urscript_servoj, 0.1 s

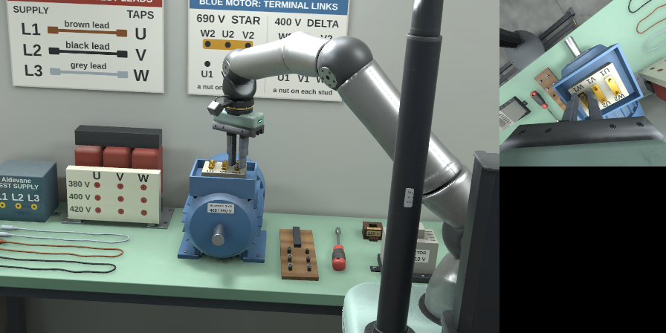R joints -77 39 -42 78 26 73 61, 412 459 244, 0 0 -100, 46 89 0, 17. Torso joints 513. Camera -1182 352 800, 94 5 -34, 6 -100 4
servoj([-1.3392, 0.6870, -0.7370, 1.3538, 0.4598, 1.2734, 1.0665])
rq_move(215)
set_torso([0.513])

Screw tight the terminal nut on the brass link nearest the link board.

servoj([-1.2847, 0.6586, -0.6371, 1.3549, 0.3922, 1.2529, 0.6041])
